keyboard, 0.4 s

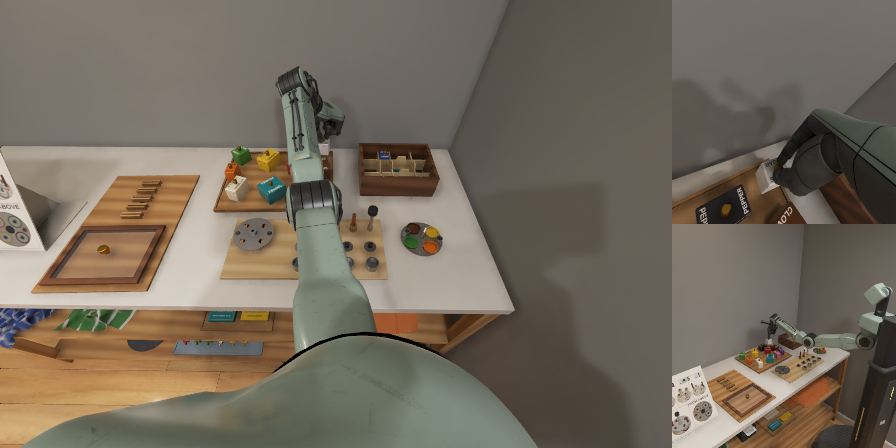R -42 518 801, -11 98 14, 79 0 61, 0, tips 19 42 148, 22 68 150, 8 53 77, -13 45 75. Base. Head 20 52. Camera 624, 0 78 62, 100 0 0

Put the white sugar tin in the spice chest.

> d36 r75 s4
